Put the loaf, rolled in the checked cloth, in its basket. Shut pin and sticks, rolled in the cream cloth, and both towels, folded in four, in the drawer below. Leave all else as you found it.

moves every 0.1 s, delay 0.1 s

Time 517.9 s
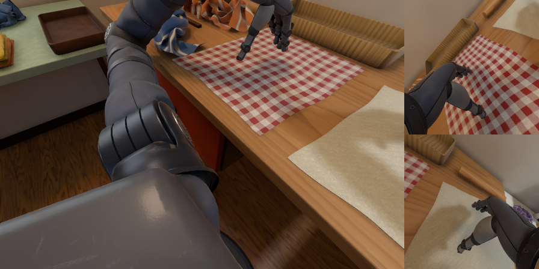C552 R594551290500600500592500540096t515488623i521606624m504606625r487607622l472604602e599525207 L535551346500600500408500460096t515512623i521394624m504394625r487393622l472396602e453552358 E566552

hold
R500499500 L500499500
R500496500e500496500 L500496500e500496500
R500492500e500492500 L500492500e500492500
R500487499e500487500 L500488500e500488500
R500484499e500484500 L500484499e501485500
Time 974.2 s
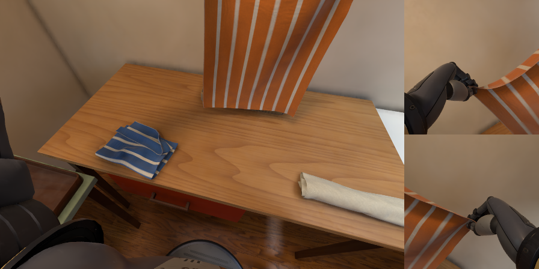C552 R583508368504582557506442582000t514543624i523551626m503548624r487547621l473549609e615537272 L503508389523582552466557425000t514458625i522448626m503450626r487453622l472451609e417514312 E515552

hold
hold
hold
hold
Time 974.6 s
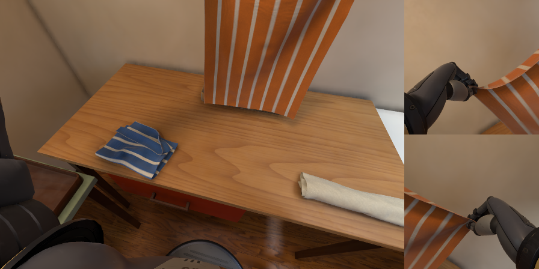C552 R583508368504582557507442582000t514543624i523551626m503548624r487547621l473549609e615537272 L503508389524582552466557425000t514458625i522448626m503450626r487453622l472451609e417515312 E515552

hold
hold
hold
hold
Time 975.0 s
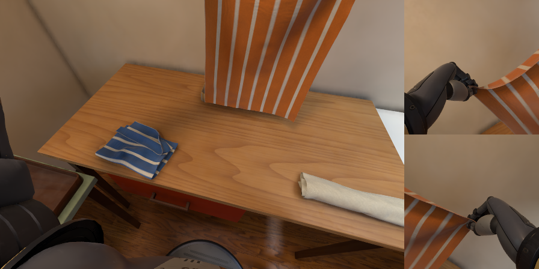C552 R583508368504582557507443582000t514543624i523551626m503548624r487547621l473549609e615537272 L503508389524582552466557425000t514458625i522448626m503450626r487453622l472451609e417515312 E515552

hold
hold
hold
hold
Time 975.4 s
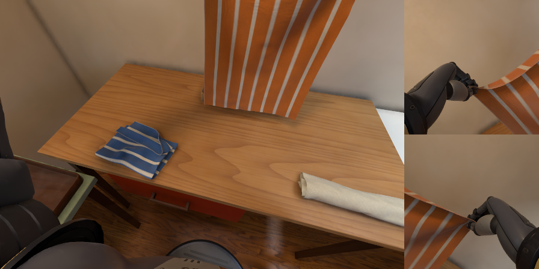C552 R583508368504582557507443582000t514543624i523551626m503548624r487547621l473549609e615537272 L503507389524582552466557425000t514458625i522448626m503450626r487453622l472451609e417515312 E515552

hold
hold
hold
hold
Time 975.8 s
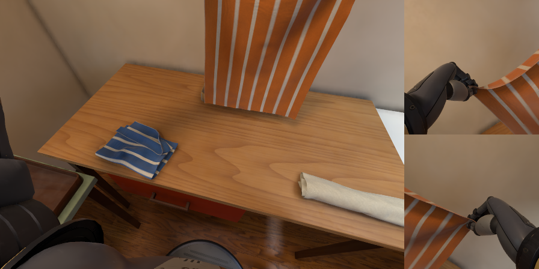C552 R583508368504582557507443582000t514543624i523551626m503548624r487547621l473549609e615537272 L503507389524582552466557425000t514458625i522448626m503450626r487453622l472451609e417515312 E515552

hold
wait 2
R499503501498501500500 L498503501498498501500
R499507502496503500500 L496508502496497501500
R498513502494505500500 L495513503494495502500e503497499
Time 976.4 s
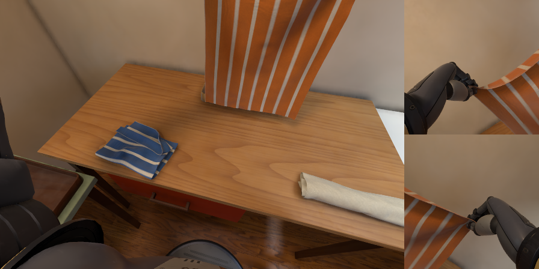C552 R583508368504582556507443582000t514543624i523551626m503548624r487547621l473549609e614537273 L503508389523583551466556424000t514458625i522448626m503450626r487453622l472451609e417515313 E515552

R498517502492506500500 L494518503492494503500e505496499
R498519500490506501500e495495503 L496519499491494504500
R498519495490505501500 L497519495491495504500
R497519489491504501500 L497519489492496503500
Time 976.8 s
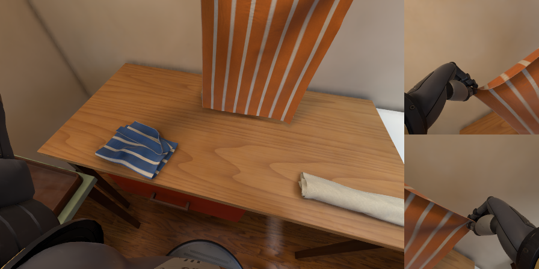C553 R582515368507588546514453587000t514543624i523551626m503548624r487547621l473549609e612535274 L500515389516589544471546416000t514458625i522448626m503450626r487453622l472451609e419513312 E515552

R496519484491503501500 L497519484492496503500
R496518483492503502500 L496517483492497502500
R495517483493503502500 L496516483493498502500
R495516483494502501500 L495516482494498502500
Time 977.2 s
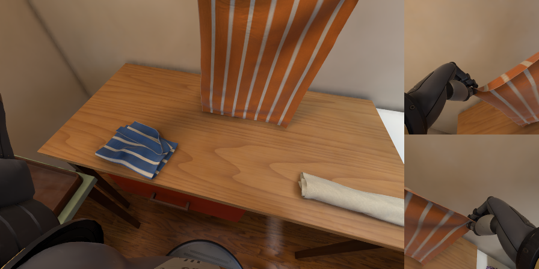C552 R581523362508594535520465591000t514543624i523551626m503548625r487547621l473549609e613536274 L499523383510594534474535410000t514458625i522448626m503450626r487453622l472451609e418513312 E515552

R496516482494502501500 L495516482495498502500
R496516482495502501500 L495516482495498501500
R495516482495501501500 L496516482495499501500
R495516482495501501500 L496516483495499502500e492500496
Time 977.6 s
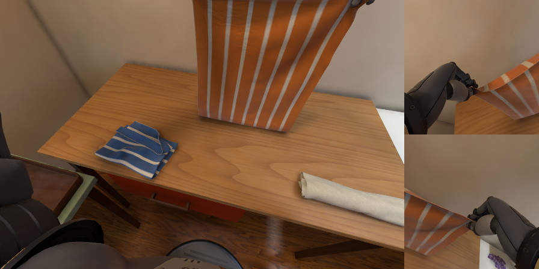C552 R579530355507596527523472593000t514543624i523551626m503548625r487547621l473549609e615539272 L497530375507596527476527407000t514458625i522448626m503450626r487453622l472451609e415515312 E515552

R496516483495501501500 L495516483495500502500
R496516483496500501500 L495516483496500501500
R496516483496500501500 L496517483496500501500
R496517483496500501500 L496518483496500501500
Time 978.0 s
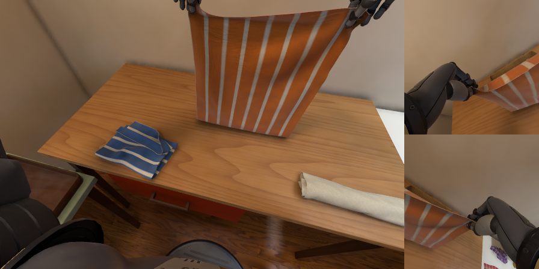C552 R577538347506598521524479595000t514543624i523551626m503548625r487547621l473549609e618542270 L495537368505598520476521405000t514458625i522448626m503450626r487453622l472451609e411516310 E515552

R496518484496500501500 L496518484496500501500
R496518484495500501500e506504493 L496518484496500501500
R496518484495500501500 L496517484496500501500
R495517483496500501500 L495517483496500501500
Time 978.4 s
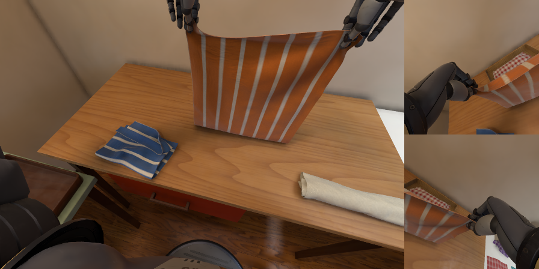C552 R575545340504599515525485596000t514543624i523551626m503548625r487547621l473549609e621545267 L493545361504599515476516404000t514458625i522448626m503450626r487453622l472451609e408518310 E515552

R495517483496500501500 L495517483495500501500
R496517484496500501500 L496518483495500501500e494502497
R496517484496500501500 L496517484496500501500
R496517483496500501500e507501490 L496517484497500501500
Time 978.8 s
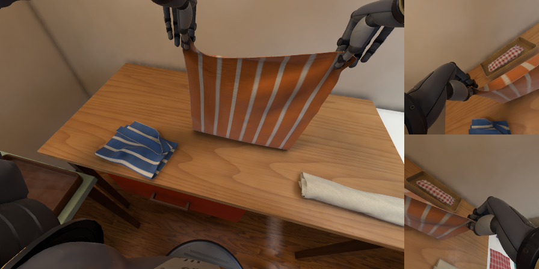C552 R573553333503600509525490596000t514543624i523551626m503548625r487547621l473549609e623548265 L491553353503600509476509403000t514458625i522448626m503450626r487453622l472451609e405520309 E515552

R496517483496499501500e508498488 L496518483496500501500
R496517483496500501500e507499489 L495517483496500501500
R496518483496500501500 L495517483497500501500
R496518484496500501500 L496518484496500502500
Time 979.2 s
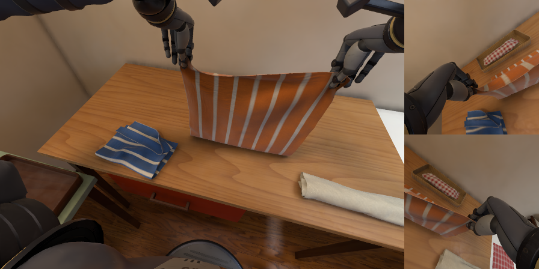C552 R571560325501600504525496597000t514543624i523551626m503548625r487547621l473549609e626548260 L489560346501600504476504403000t514458625i522448626m503450626r487453622l472451609e403522308 E515552

R496517484496500501500 L496517484496500502500
R496517483496500501500 L496517484496500501500
R496517483497500501500 L496517483496500501500
R495517483497500501500 L495517483496500501500
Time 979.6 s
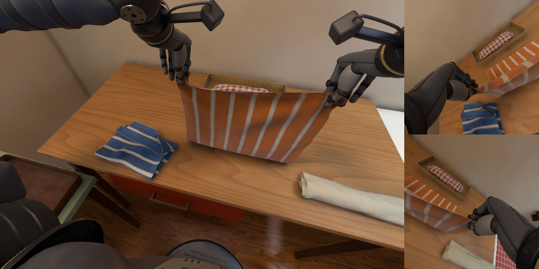C553 R569567318500600498525501597000t514544624i523551626m503548625r487547621l473549609e628551257 L487567339499600499476498403000t514458624i522448626m503450626r487453622l472451609e401524308 E515552

R496517484496500501500 L495517483497500501500
R496518484496500501500 L496518483497500501500
R496518484496500501500 L496518484496500501500e497502499
R496516484496500501500 L496517485496500501500
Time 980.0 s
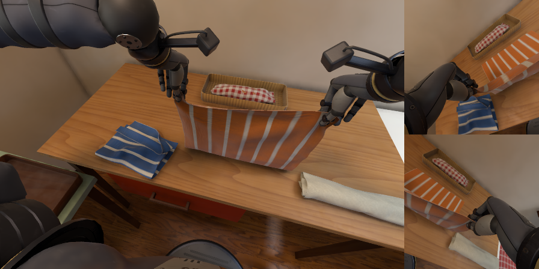C552 R568575311499600494525506597000t514544624i523552626m503548625r487547621l473549609e629554255 L486575332498600494476494403000t514458624i522448626m503450626r487453622l472451609e399526308 E515552

R496515485497500501500 L497514485497500501500
R497512488497500500500 L497512488497500501500
R498508492 L498508492
R499504497 L499504497
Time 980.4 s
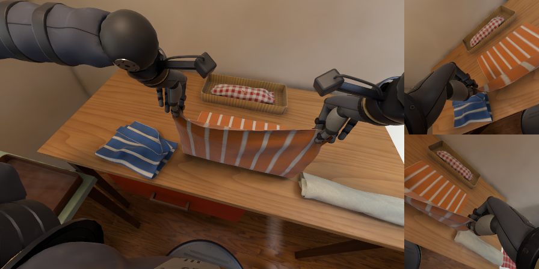C552 R566582305498599489525511596000t514544624i523552626m503548625r487547621l473549609e630557253 L484581326497599489476489404000t514458624i522448626m503450626r487453622l472451609e398528308 E515552

L499502499
hold
hold
hold
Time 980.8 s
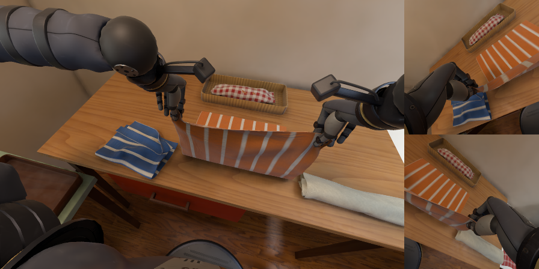C552 R566583304498599488525512596000t514544624i523552626m503548625r487547621l473549609e630557252 L484583325497599488476488404000t514458624i522448626m503450626r487453622l472451609e398528308 E515552

L500499500
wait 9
R501501503499500501500 L501502503499500500500
R503503506 L503504507
R506506511499501500500 L505506512499499500500
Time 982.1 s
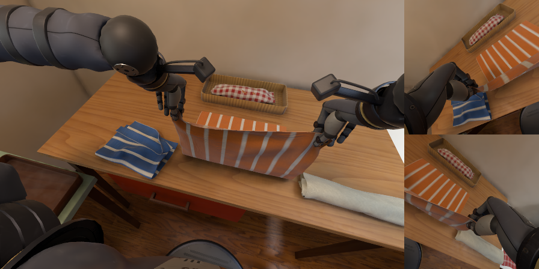C552 R566583304497599488525512596000t514544624i523552626m503548625r487547621l473549609e630557252 L484583325497599488476488404000t514458624i522448626m503450626r487453622l472451609e398528308 E515552

R508509515498501500500 L506508515498499500500
R508510517498501501500 L506510517498499500500
R507511518498501501500 L506511518498499500500
R507511517498501501500 L506511519498499500500
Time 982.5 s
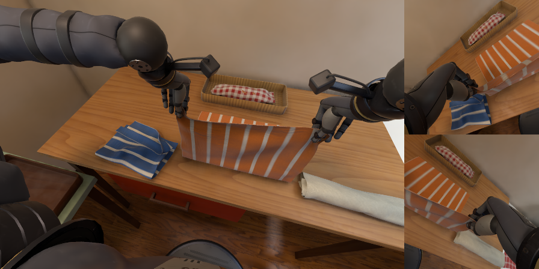C552 R569586310496599486526515595000t514544624i523552626m503548625r487547621l473549609e630559253 L486586331497599485477485404000t514458624i522448626m503450626r487453622l472451609e401530310 E515552

R506512517498502501500 L505512518498498500500
R505512518 L505512518e508502506
R505513517498501500500 L504513517499499501500
R505513516498501500500 L504513517498499501500
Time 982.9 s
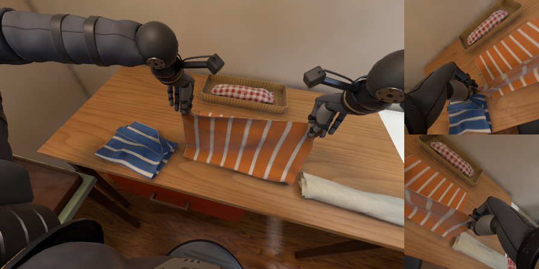C553 R571591317494598483528518594000t514544624i523552626m503548625r487547621l473549609e629562255 L489591338497598482479482404000t514458624i522448626m503450626r487453622l472451609e404532314 E515552

R504514516 L504514516498499500500
R504515517499501501500 L504514516499499500500
R504515516499502501500 L504515516499499500500
R504515516499502500500e496503506 L504515516499499500500
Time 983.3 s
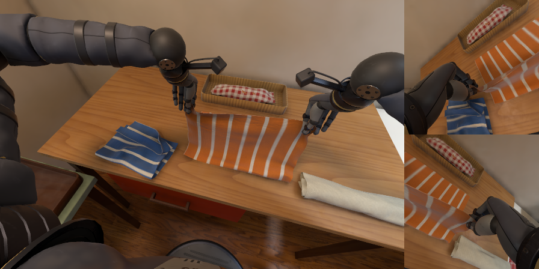C552 R573597324494598480529521594000t514544624i523552626m503548625r487547621l473549609e627564257 L490597345496598480480479404000t514458624i522448626m503450626r487453622l472451609e408535316 E515552

R505515516499501500500t504527487 L504516516498499500500
R504514516498501500500 L504515516498499500500
R504515515 L503515516499499501500
R504515516499501501500 L504514516499499500500
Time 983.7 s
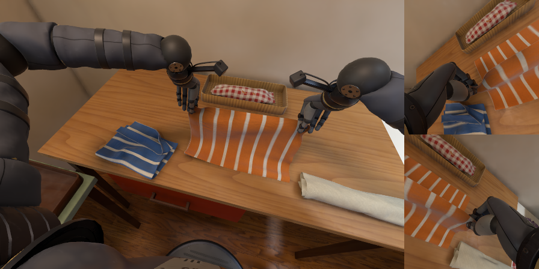C552 R575604331493597478530523592000t515544624i523552626m503548625r487547621l473549609e625566260 L492604352496597477482477405000t514458624i522448626m503450626r487453622l472451609e412538319 E515552

R504515515499500501500 L504515515499499500500
R504515515499500500500 L504515515499499500500
R504515515499501500500 L504515515499499500500
R504516516499501501500 L503515516499500500500e511506505
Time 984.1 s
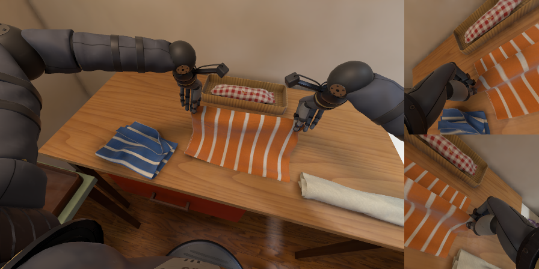C552 R576610338492597476531525592000t515544624i523552626m503548625r487547621l473549609e622569263 L494610359496597475483475405000t514458624i522448626m503450626r487453622l472451609e416542322 E515552

R505516516498501501500 L504516516499500501500e512505505
R504515515 L504516515498499501500e512507505
R504515515499500500500 L504515515e512509505
R504516515499500500500 L503515515499500500500e510510504
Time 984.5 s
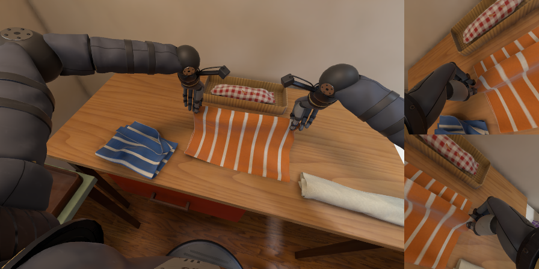C553 R578617344490596474531528591000t515544624i523552626m503548625r487547621l473549609e619572267 L496617365496596472484472405000t514458624i522448626m503450626r487453622l472451609e421545324 E515552

R504516515499500500500 L503516515499500500500e511510504
R504515515499500500500 L504516515499500500500e512510504
R504516514 L504516515499500500500e513510504
R504516514499500501500 L504516515499500500500
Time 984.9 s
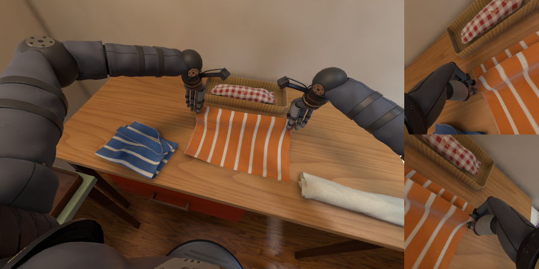C552 R580624351490595472531530590000t515544624i523552626m503548625r487547621l473549609e615574271 L497624372495595471484470406000t514458624i522448626m503450626r487453622l472451609e426549326 E515552

R504516514 L503516514
R503515514 L503515513
R503514512 L503515512500500500500
R502511509 L503511509
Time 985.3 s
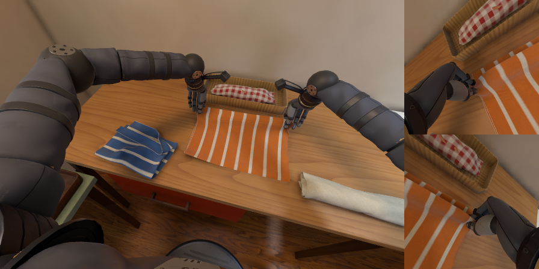C553 R581630357489595471531531590000t515544624i523552626m503548625r487547621l473549609e611576274 L499630378495595469484469406000t514458624i522448626m503450626r487453622l472451609e431553327 E515552

R501508506 L501508506
R501504502 L500504503
hold
hold
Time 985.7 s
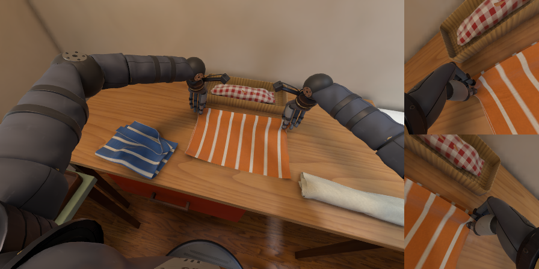C553 R582634360489595471531531590000t515544624i523552626m503548625r487547621l473549609e608577276 L499634381495595469484469406000t514458624i522448626m503450626r487453622l472451609e434556328 E515552

R500500500
hold
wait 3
R500500500t504526487 Lt504471486i497518492m502509495
R501500501t503519492i497486494m501496498r500502501l499502500 L500500501t503479491i498513494m502506496r500498500l500498501
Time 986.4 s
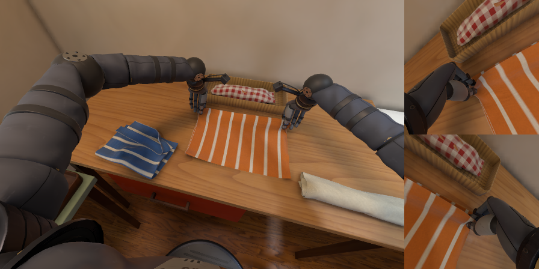C552 R582634360489595471531531590000t515544624i523552626m503548625r487547621l473549609e608577276 L499634381495595469484469406000t514458624i522448626m503450626r487453622l472451609e434556328 E515552

R501501503t501501498i498502499m501506499r500509501l499508501 L501500502t501497497i499498499m501496498r500492500l500493501
R501501504500501499500t501497500i498501499m501505500r500507500l500506500 L501500503t500502500m500497499r500493500l501494500
R501500505t500486501i498509499m500514501r500513500l500512500 L501500505500500501500t500513500i498490499m499489499r500486501l500487500
R502499506t499489501i499503498m500509501r500505500l500505500 L501500506t501509501i499495499m500494500r500495500l500494500
